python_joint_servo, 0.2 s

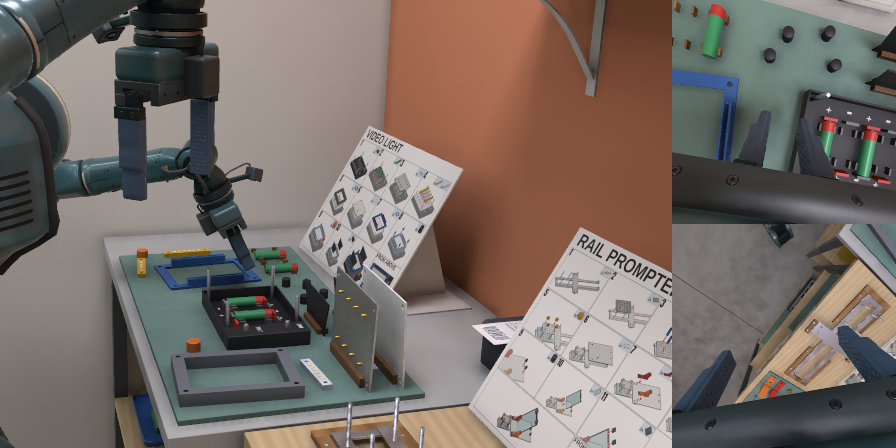R joints 143 59 -103 109 -53 112 -100, 332 -270 409, 0 0 -100, 43 90 0, 110. L joints -19 58 23 117 -127 81 26, 393 474 78, 41 10 -91, 25 -97 1, 28. Torso joints 400. Base. Camera 421 -1160 620, 8 96 -28, 100 -7 4
right.servo_j([2.499, 1.024, -1.794, 1.902, -0.918, 1.950, -1.750])
right.gripper.move(0.110)
left.servo_j([-0.330, 1.020, 0.407, 2.041, -2.214, 1.422, 0.453])
left.gripper.move(0.028)
torso.move(0.400)
base.move(0.000, 0.000, 0.000)

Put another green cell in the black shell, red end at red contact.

left.servo_j([-0.247, 1.080, 0.376, 1.833, -2.143, 1.357, 0.318])
